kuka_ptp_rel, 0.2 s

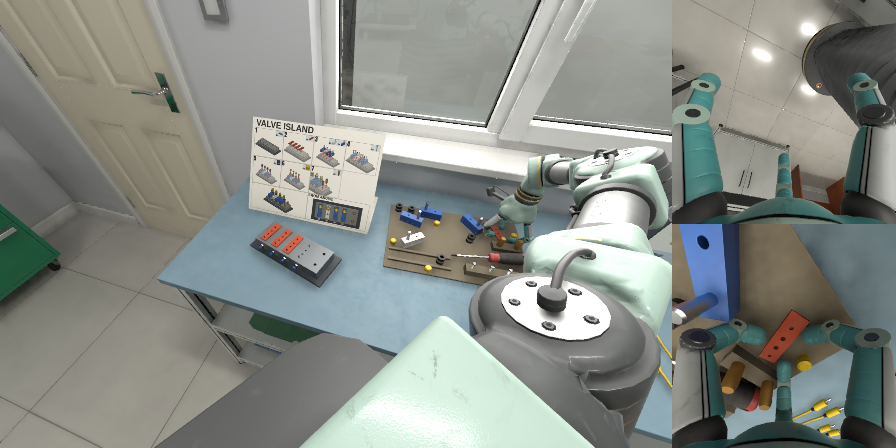R joints 65 88 -112 46 -72 67 -127, 202 -790 780, 1 0 -100, -56 -83 -1, 44, tips 0 -30 132, 26 15 132, -26 15 133. L joints -12 121 28 131 -88 96 -70, 310 328 1098, 0 0 -100, 0 -100 0, 142, tips 0 82 147, 71 -41 147, -71 -41 147. Torso joints 355. Base. Head -38 46. Camera 87 -51 1391, 55 -43 -72, -61 -79 0

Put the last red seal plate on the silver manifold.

R: PTP_REL {A1 -0.09, A2 -0.10, A3 -0.06, A4 -0.32, A5 0.26, A6 0.08, A7 -0.31}
R: GRIP(42.1)
R: SET_thumb({thumb_x 0.0, thumb_y 1.6, thumb_z 0.0})
R: SET_index({index_x -1.7, index_y -0.8, index_z 0.0})
R: SET_middle({middle_x 2.2, middle_y -1.5, middle_z 0.0})
